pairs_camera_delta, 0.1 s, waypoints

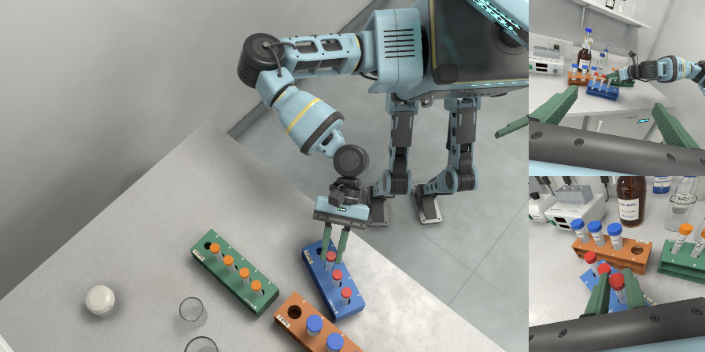R 143 172 1081, -20 98 8, -97 -20 10, 21. L 521 -40 1034, -92 40 -6, -39 -83 40, 110. Camera 1175, -4 -47 -88

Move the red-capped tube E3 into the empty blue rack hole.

R: position x=+1 y=+7 z=+11 grip=-5
